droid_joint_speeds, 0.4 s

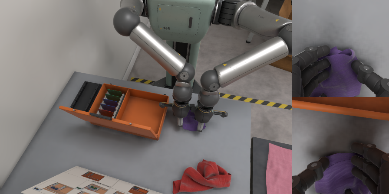R joints 115 -11 -123 82 -55 29 -7, 505 100 23, -1 0 -100, -98 -20 1, 34, tips 0 -27 145, 23 25 146, 0 25 146, -23 25 147. L joints 115 35 -124 109 -66 14 -19, 504 198 20, -2 0 -100, 100 0 -2, 34, tips 0 27 145, 23 -25 147, 0 -25 146, -23 -25 147. Torso joints 591. Base. Camera 959 146 896, -51 -23 -83, -29 95 -9

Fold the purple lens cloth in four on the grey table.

[-0.03, -0.01, -0.01, -0.01, 0.01, -0.02, 0.00, 0.73, 0.000, 0.000, 0.000, 0.000, 0.000, 0.000, 0.000, 0.000, 0.000, 0.000, 0.000, 0.000, -0.01, 0.00, 0.00, -0.01, 0.00, -0.01, 0.00, 0.73, 0.000, 0.000, 0.000, 0.000, 0.000, 0.000, 0.000, 0.000, 0.000, 0.000, 0.000, 0.000, 0.000, 0.000, 0.000, 0.000]
